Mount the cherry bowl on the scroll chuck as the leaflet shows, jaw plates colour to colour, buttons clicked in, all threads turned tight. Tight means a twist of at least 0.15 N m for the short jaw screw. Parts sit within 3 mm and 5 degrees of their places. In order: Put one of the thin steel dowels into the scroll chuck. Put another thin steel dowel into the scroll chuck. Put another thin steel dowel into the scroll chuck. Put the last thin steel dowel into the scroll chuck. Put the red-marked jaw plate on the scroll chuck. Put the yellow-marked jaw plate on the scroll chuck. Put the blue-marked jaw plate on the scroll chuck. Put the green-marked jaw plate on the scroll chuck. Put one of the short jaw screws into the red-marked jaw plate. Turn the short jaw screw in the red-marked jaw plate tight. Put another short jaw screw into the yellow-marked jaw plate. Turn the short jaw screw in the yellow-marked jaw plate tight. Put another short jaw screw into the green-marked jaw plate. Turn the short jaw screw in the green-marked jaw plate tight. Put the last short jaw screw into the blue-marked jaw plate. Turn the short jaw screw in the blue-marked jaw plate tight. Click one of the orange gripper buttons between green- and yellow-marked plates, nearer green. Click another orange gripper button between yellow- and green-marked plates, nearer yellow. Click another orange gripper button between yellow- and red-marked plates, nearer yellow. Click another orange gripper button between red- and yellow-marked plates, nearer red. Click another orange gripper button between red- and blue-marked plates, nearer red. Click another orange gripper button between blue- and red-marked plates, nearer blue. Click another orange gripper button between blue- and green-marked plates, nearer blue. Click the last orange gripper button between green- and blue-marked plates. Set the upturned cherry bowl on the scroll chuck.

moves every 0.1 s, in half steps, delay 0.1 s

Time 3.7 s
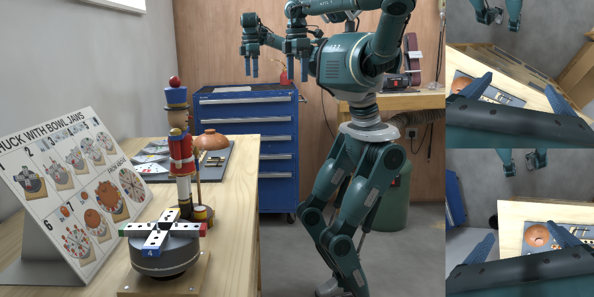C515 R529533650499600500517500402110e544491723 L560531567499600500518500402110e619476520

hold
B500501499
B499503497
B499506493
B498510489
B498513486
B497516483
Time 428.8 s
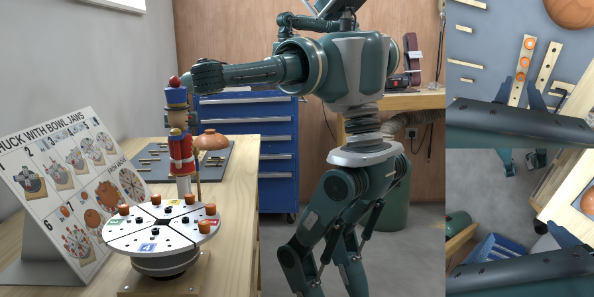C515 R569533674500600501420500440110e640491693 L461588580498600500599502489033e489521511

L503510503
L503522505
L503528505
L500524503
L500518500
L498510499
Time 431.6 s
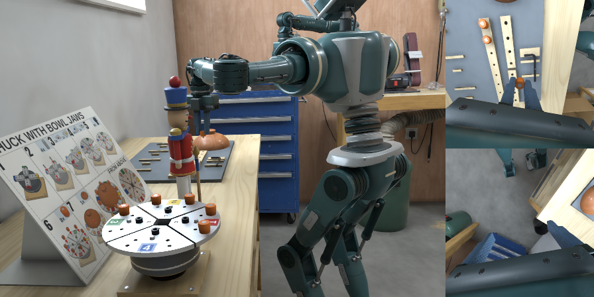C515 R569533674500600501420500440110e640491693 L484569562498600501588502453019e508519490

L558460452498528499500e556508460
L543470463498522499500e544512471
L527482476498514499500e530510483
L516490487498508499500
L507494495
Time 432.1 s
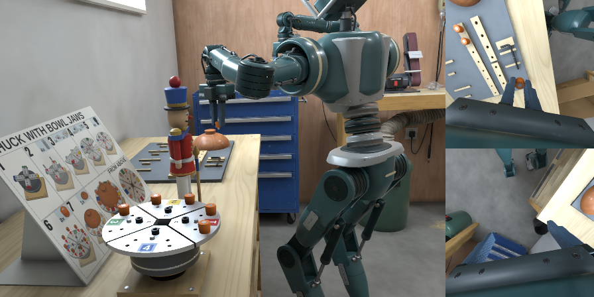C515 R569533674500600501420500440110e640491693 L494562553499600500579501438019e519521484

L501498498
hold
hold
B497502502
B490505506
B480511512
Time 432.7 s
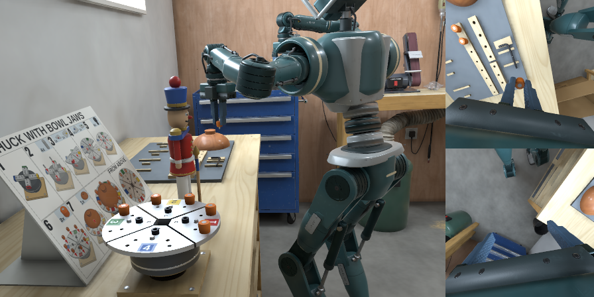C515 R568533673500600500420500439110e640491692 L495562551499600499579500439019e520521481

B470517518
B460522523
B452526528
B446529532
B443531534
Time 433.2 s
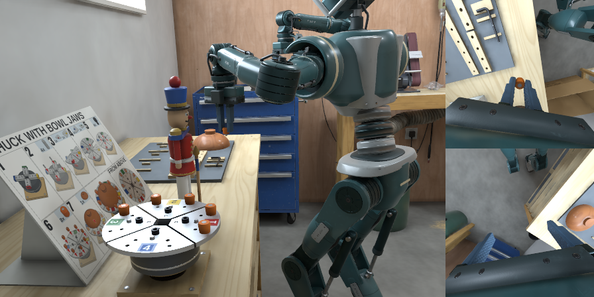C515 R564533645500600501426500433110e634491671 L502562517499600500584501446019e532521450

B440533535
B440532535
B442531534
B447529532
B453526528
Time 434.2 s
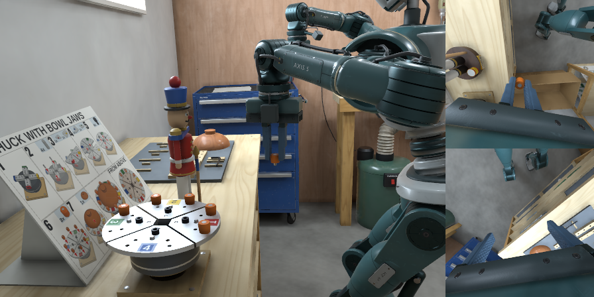C515 R564533586500600501440501420110e627491624 L525562449499600500593501462019e568521389

hold
hold
hold
hold
hold
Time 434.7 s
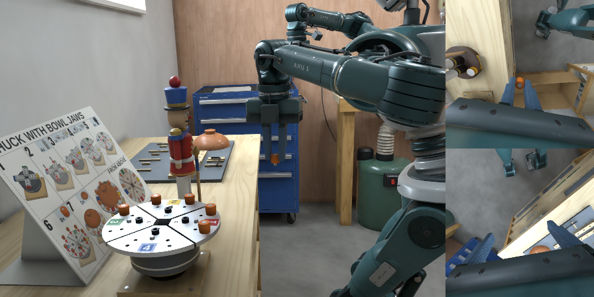C515 R563533586500600501440500420110e627491625 L525562450499600500592501462019e567521390

L489500486500498500500
L475500467500496500500
L457500445500494500500
L443500428500490500500e518502497
L435500416500488500500e513504497
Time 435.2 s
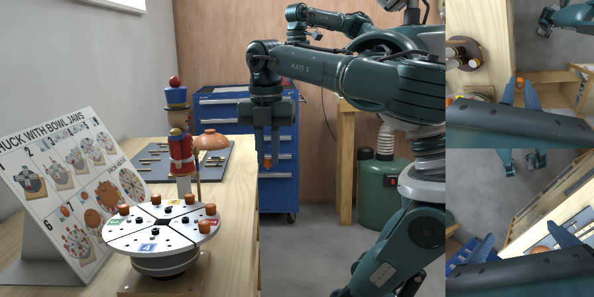C515 R564533586500600501440500420110e627491624 L517562439499600500594501466019e571521389

L433500412499490502500e503502500
L430500409499490502500e494498501
L430500409499490502500e482494503
L428502411499488502500e475496505
L430502412499488502500e468496507
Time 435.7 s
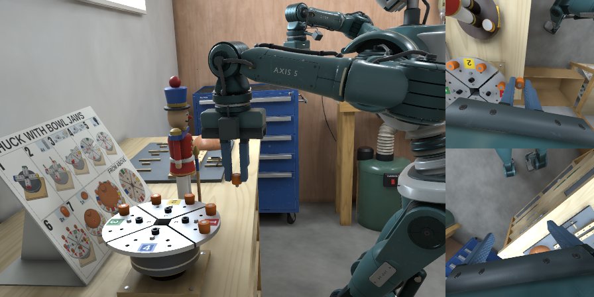C515 R564533586500600501440500420110e627491624 L499562416499600500597501476019e568520389

L430502412500490500500e460498508
L430502412499490502500
L430504412499490502500
L433502414499490502500
L443506428499490502500
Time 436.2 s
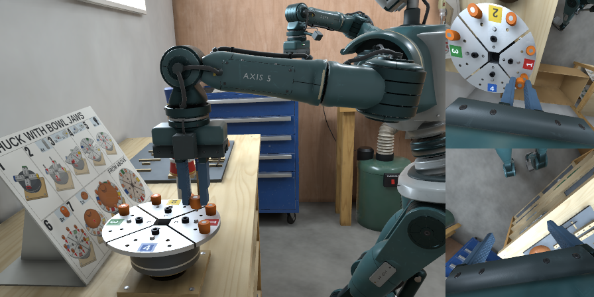C515 R564533586500600501440500420110e627491625 L482562393499600501599501485019e556519393

L453510446499492502500
L471522469
L486530486
L495526496
L498516499
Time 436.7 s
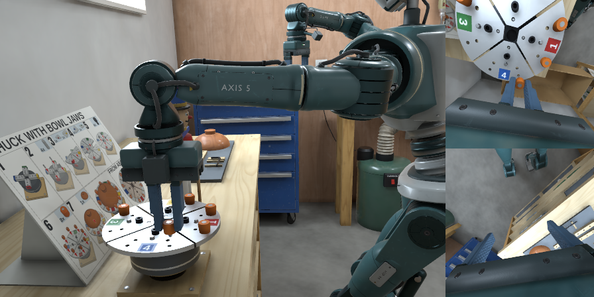C515 R564533586500600501440500420110e627491625 L475568385499600500599501488019e550519396

L500508500
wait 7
L499500502
L500500503
L500500503
hold
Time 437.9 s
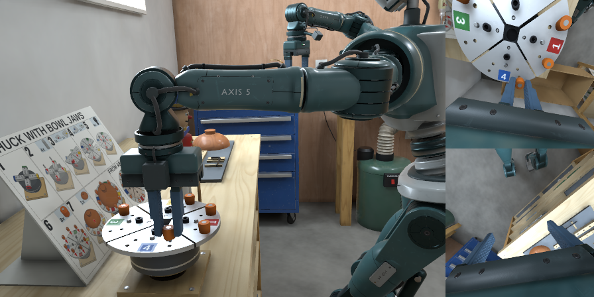C515 R564533586500600501440500420110e627491624 L475569385499600500599501488019e550519395

hold
L499502502
L497502503
L497504503
L497504503
hold
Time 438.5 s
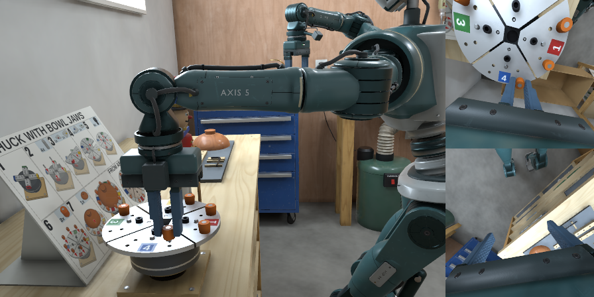C515 R564533586500600501440500420110e627491624 L475570386499600500599501488019e550519396

L499502502
L500504500
L500504500
L500506500
L500506500
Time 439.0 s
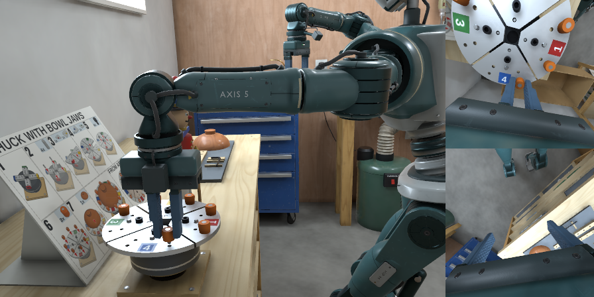C515 R564533586500600501440500420110e627491624 L475570386499600500599501488019e550519396

L500508500
L500506500
L500510500
L500512500
hold
hold
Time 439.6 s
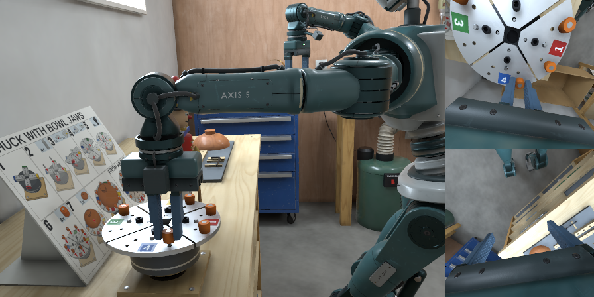C515 R564533587500600501440500420110e627491624 L475571386498600500599502488019e550519396

L500506500
L500500500
L500496500
L500492500
hold
hold
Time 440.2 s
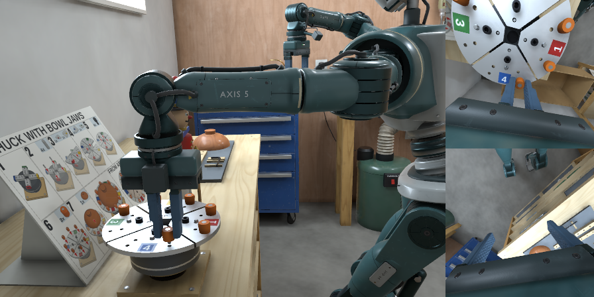C515 R564533587500600501440500420110e627491624 L475570386499600500599501488019e550519396

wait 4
L500502497
hold
L500502497
L500504500
L500508500
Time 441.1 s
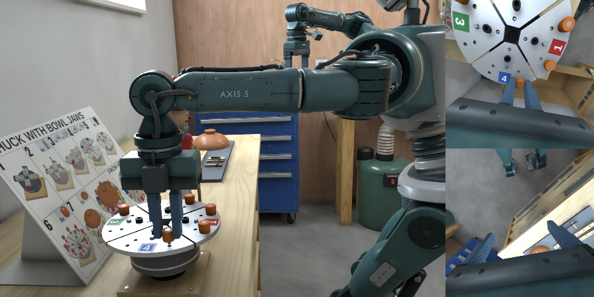C515 R564533586500600501440500420110e627491624 L475570385499600500599501488019e550519396

L500508500
L500506500
L500508500
L500508500
L500508500
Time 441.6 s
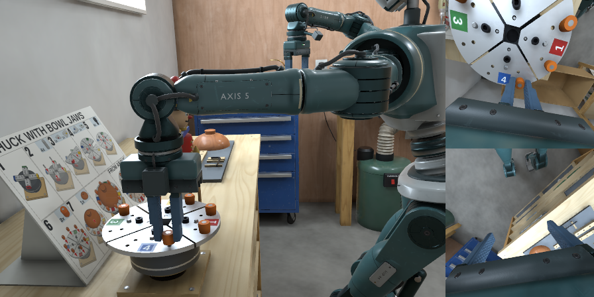C515 R564533587500600501440500420110e627491624 L475571385498600500599502488019e550519396

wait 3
L500508500
L500510500
L500516500
L498522499
L500526497
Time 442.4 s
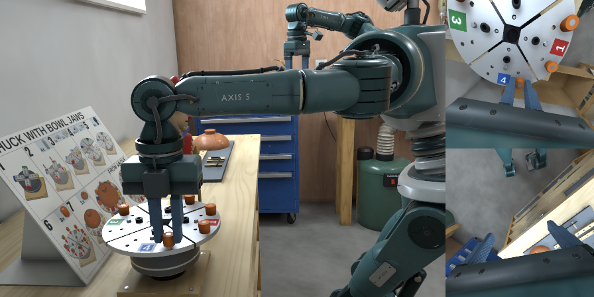C515 R564533587500600501440500420110e627491624 L475573385498600500599502488019e550519396

L500526497
L500528497
hold
hold
L500518497
L500508497
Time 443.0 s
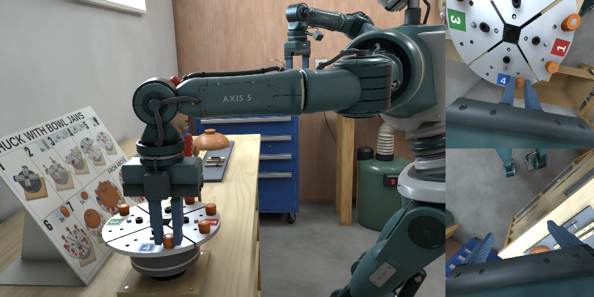C515 R564533587500600500440500420110e627491625 L475573385498600500599502488019e550519396

L500502497
L501498498
hold
hold
hold
L498498499498498499511
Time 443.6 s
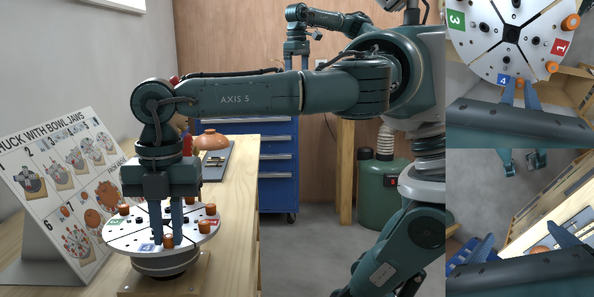C515 R563533586500600501440500420110e627491624 L475573385499600500599501488019e550519396

hold
L500498500500500500500
hold
hold
hold
L500484500
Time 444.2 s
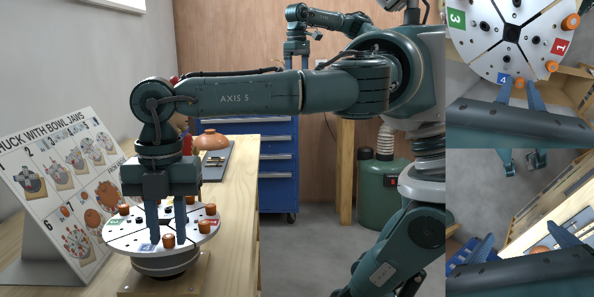C515 R564533586500600501440500420110e627491624 L475572385499600500599501489030e550519396

L502468504500500500503
L513466516500502500500e512506492
L526476532500504500500
L544488554500506500500
L557494572500510500500
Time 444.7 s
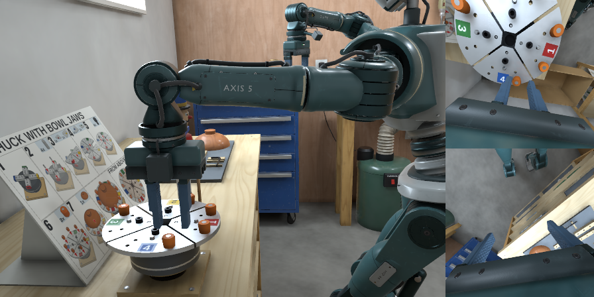C515 R563533586500600501440500420110e627491624 L479566392498600500599501486033e555519393

L568498584501510498500
L570498588501510498500
L570500591501512498500e547504487
L572498592501512498500e536508491
L573498591501512498500e531508494
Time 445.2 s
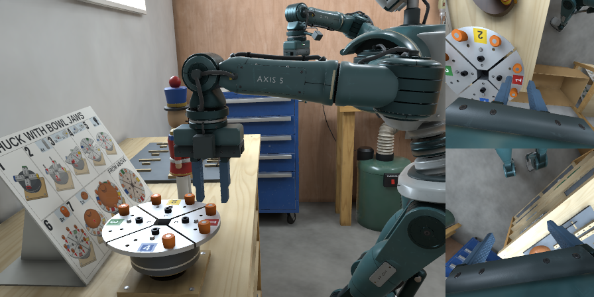C515 R564533586500600501440500420110e627491625 L495565412498600500597501477033e568520389

L573500591501510498500e525504495
L570500591501510498500e518502497
L570500591501512498500e510502498
L570500588501512498500e500502500
L565502584501510498500e489500501
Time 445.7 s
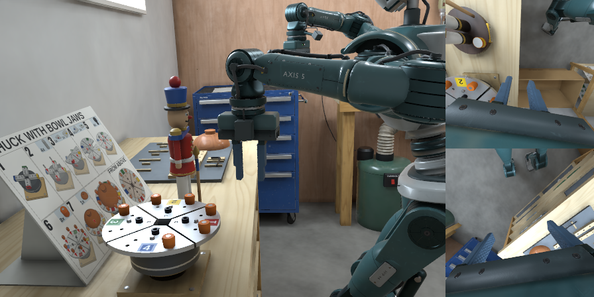C515 R564533586500600501440500420110e627491624 L514565435499600499595501467033e572521389

L554502570501508498500e485502503
L541500551501506498500
L525500533
L513500519501502498500
hold
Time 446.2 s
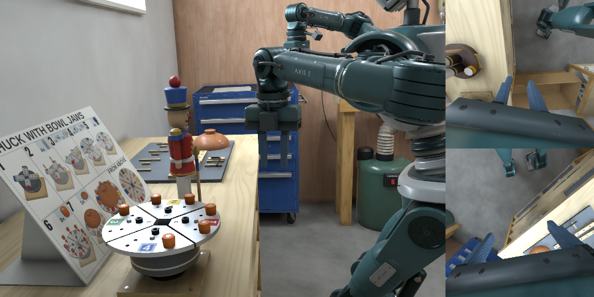C515 R564533586500600501440500420110e627491624 L525565449499600500593501462033e569521389

L502500501
hold
hold
B502499497
B508496487
B517491472
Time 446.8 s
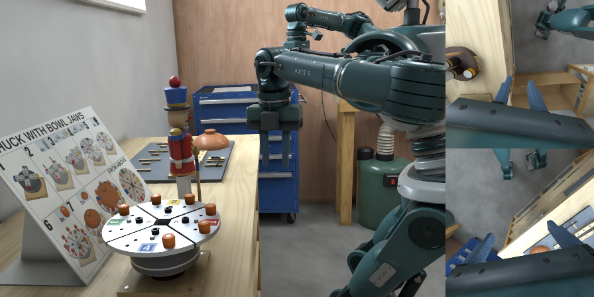C515 R564533588500600501439501421110e628491626 L524565452499600500592501461033e567521391

L499500504 B525485457
B532481445
B537477436
B541475429
B544473424
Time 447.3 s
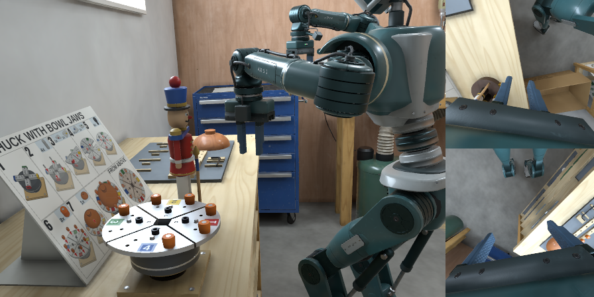C515 R574533614500600501426501433110e646491641 L511565487500600500584501446033e539521424

B544473423
B542474426
B539476432
B534479440
B528483451
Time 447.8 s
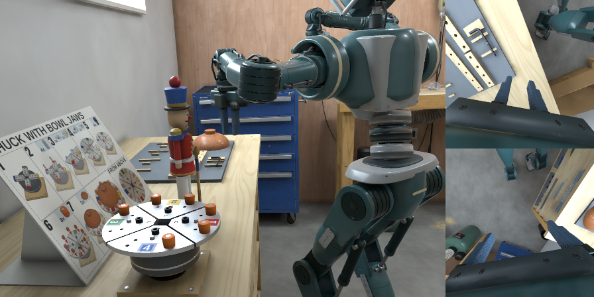C515 R597533649500600501411500455110e673491656 L502565543500600500567500425033e514521473

B520488464
B512494479
hold
hold
hold
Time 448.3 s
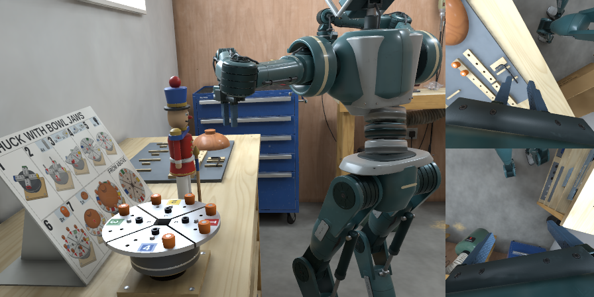C515 R607533659500600501407500463110e681491659 L503565562500600500560500420033e509521488

hold
hold
hold
hold
L488506508500494500500
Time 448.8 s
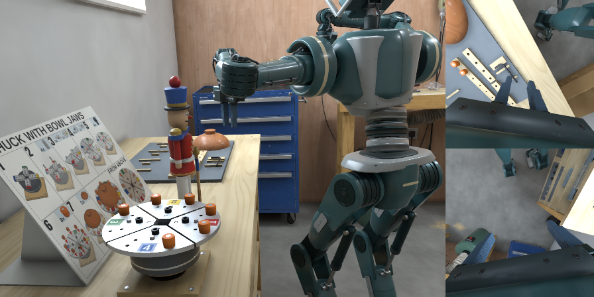C515 R607533659500600501407500463110e681491658 L503565562500600500560501420033e509521487

L472512518500484500500
L452522533500472500500
L436528543500464500500
L425534550500458500500
L421534552500454500500
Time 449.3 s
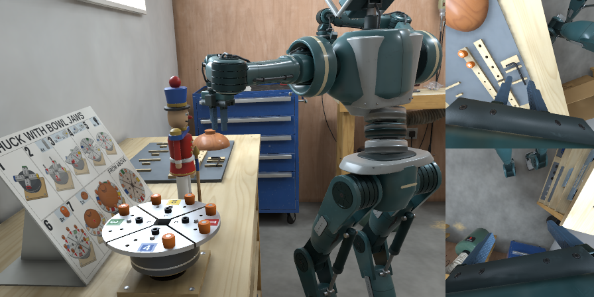C515 R607533659500600501407500463110e681491659 L490571570500600500578500437033e501519496

L419536555500452503500
L419534555500454503500
L420534553502454501500
L424534552502456501500
L435532545502462501500
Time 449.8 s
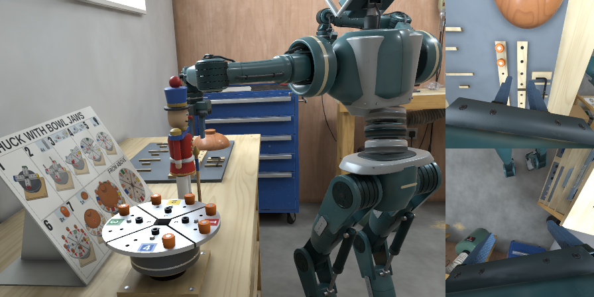C515 R607533659500600501407500463110e681491659 L469580584500600500597500474033e491520512

L448530535499470502500
L468530520499482502500
L484530510502492501500
L496522502
L500512500
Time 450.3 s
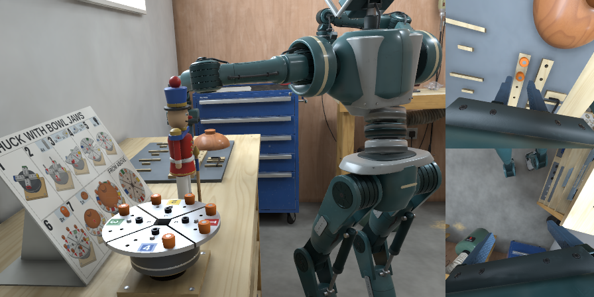C515 R607533659500600501407500463110e681491659 L462588589500600500599500489033e488521520

hold
L500502500
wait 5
L500500497
hold
hold
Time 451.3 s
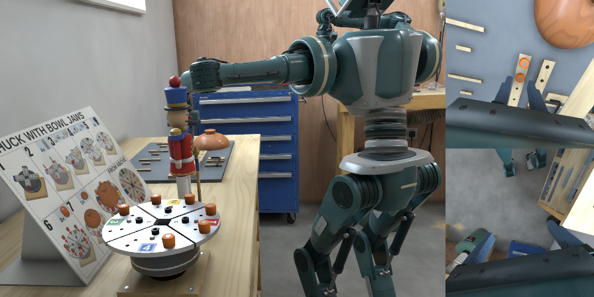C515 R607533659500600501407500463110e681491659 L462588589500600501599500489033e488521519

hold
L502510501
L503520503
L500524503
L499522502
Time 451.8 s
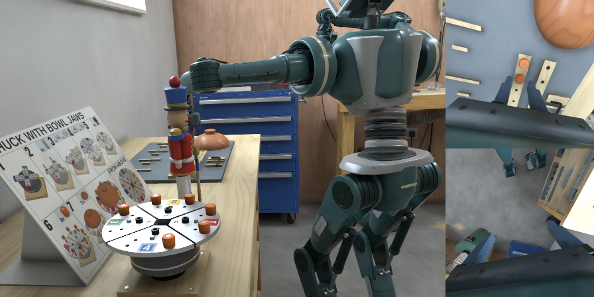C515 R607533659500600501407500463110e681491659 L462591589500600501599500489033e488521520

L500516500
L502510501
hold
hold
L500500500500500500467
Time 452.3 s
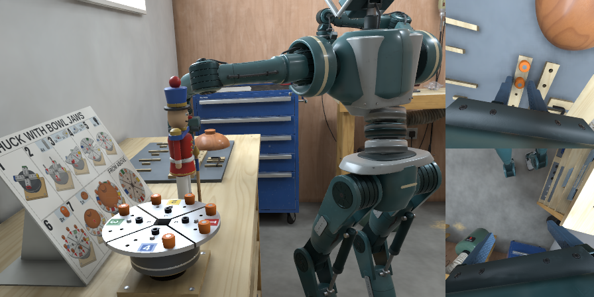C515 R607533659500600501407500463110e681491659 L462594589500600501599500489033e488521521

hold
hold
hold
hold
hold
L500482500
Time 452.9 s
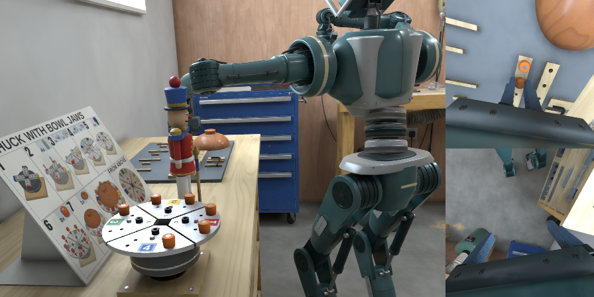C515 R607533659500600501407500463110e681491659 L462594589500600501599500489019e488521521

L501464498
L505452497500502500500
L512450492500506500500
L526454480500516500500
L548462467498526499500
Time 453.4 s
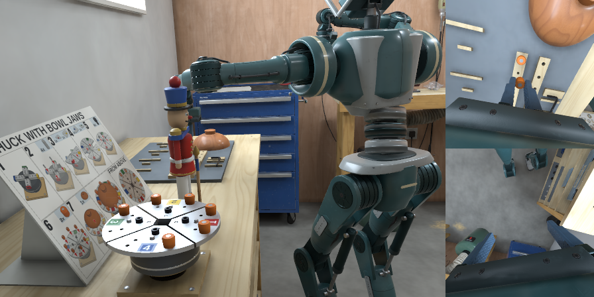C515 R607533659500600501407500463110e681491659 L465583587499600501599501483019e489520516

L568460455498536499500e524498442
L581454445500544500500e533500431
L588452440500548500500e540502429
L589452441498548499500e543500435
L589454441498548499500e544504440
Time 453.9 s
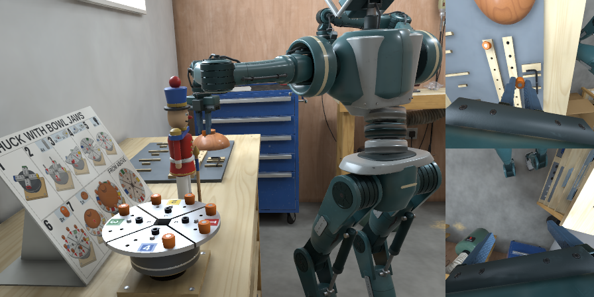C515 R607533659500600501407500463110e681491659 L485571574499600501585502448019e498520499

L585456443498548499500
L572462450500540497500
L554470462500530497500
L536480475498520499500
L521488486498512499500
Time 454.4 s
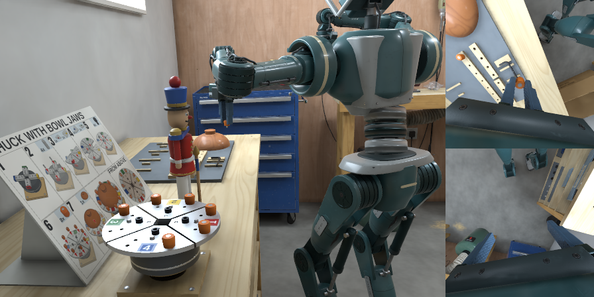C515 R607533659500600501407500463110e681491659 L502563563499600501565501424019e508521489

L509496495498506499500
hold
L500500500
hold
B499500500
B494502503
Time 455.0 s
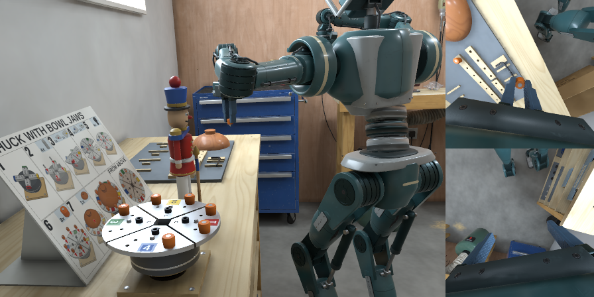C515 R607533659500600501407500463110e681491658 L503562562499600500563500422019e508521488

B485504508
B474507513
B463509518
B453512523
B445513528
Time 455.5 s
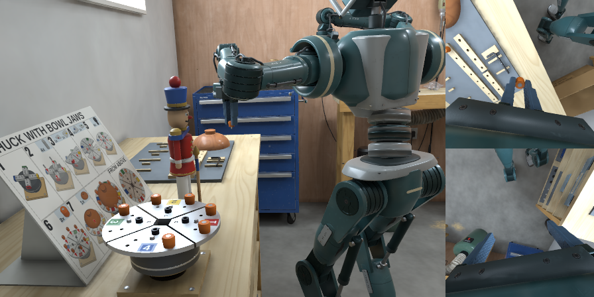C515 R604533646500600500409500459110e677491647 L505562545499600500566500425019e514521468

B439515531
B436515532
B433516533
B432516534
B433516534
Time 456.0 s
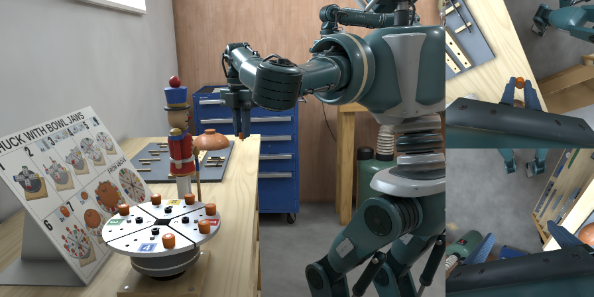C515 R600533611500600501414500449110e672491619 L512562499499600500574500433019e531521422

B437515532
B442514529
B449513526
B457511522
B467508517
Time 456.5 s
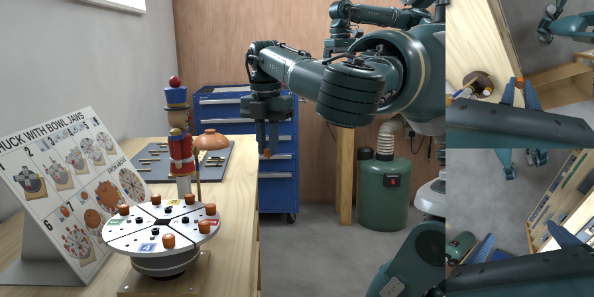C515 R599533577500600501420501440110e670491594 L525562456499600500581501441019e550521384

B477506512
B488503506
hold
hold
hold
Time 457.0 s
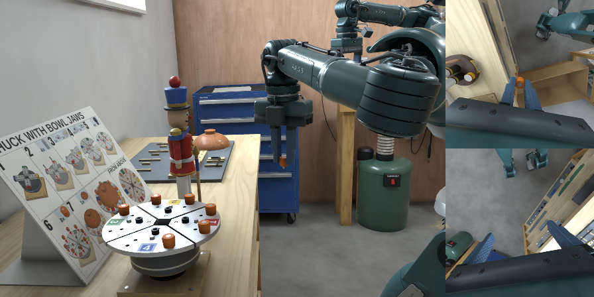C515 R600533568500600501422500438110e671491589 L529562445499600500583500444019e555521376

hold
hold
hold
L498500499
L486500489500498500500
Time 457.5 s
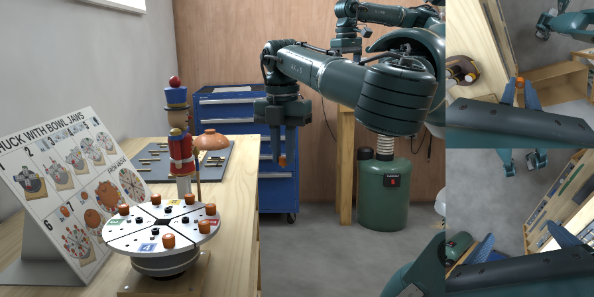C515 R600533568500600501422500438110e671491589 L528562445499600500583500444019e555521376

L471500476500494500500
L450500457500490500500
L432500441500486500500e523502491
L419500431500484500500e516504493
L415500430499484502500e505504497
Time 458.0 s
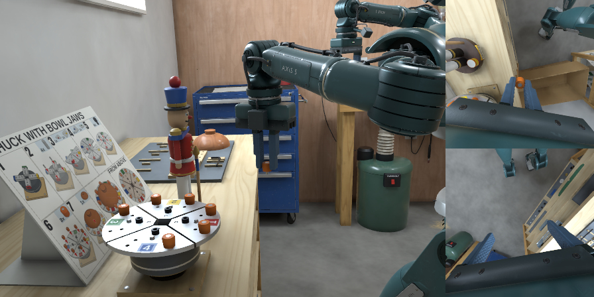C515 R600533568500600501422500438110e671491589 L515562433500600500588500452019e559521374

L413500429499484502500
L415502428499482502500
L415502428499482502500
L413502429499484502500e476496511
L414500432499484502500e466502516
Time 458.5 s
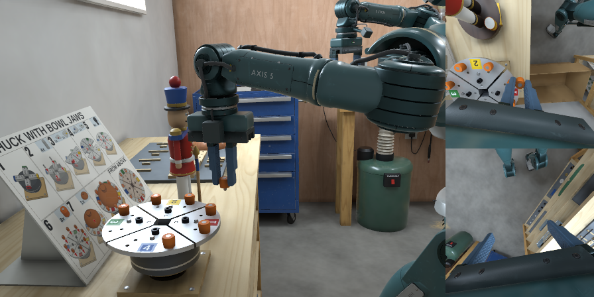C515 R600533568500600501422500438110e671491589 L493562414500600500594500466019e556519376

L413502429499482502500
L413502429499482502500
L413502429500484503500
L414500432500484503500
L418502436499484502500
